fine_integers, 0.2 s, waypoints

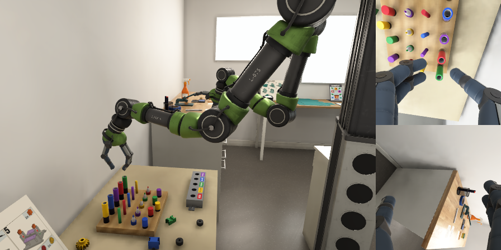R 570 -374 320, 80 -25 -55, 52 -16 84, 126, tips 0 -75 146, 12 74 147, -12 74 147. L 682 220 179, -6 -2 -100, 94 33 -6, 35, tips 0 26 145, 12 -26 147, -12 -26 147. Base. Camera 73 888 594, 40 -87 -28, -91 -42 0
56951,-37405,32004,18053,13271,7219,12610,0,-7486,14559,1152,7366,14673,-1151,7366,14673,68152,21963,17935,-17896,-25323,798,3460,0,2614,14548,1151,-2555,14686,-1152,-2555,14686,0,0,0

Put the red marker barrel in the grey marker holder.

56909,-37385,32013,18045,13266,7230,12610,0,-7483,14560,1152,7360,14675,-1151,7360,14675,69034,21281,13538,-18067,-25209,797,3494,0,2639,14553,1151,-2544,14698,-1152,-2544,14698,2,-2,-1
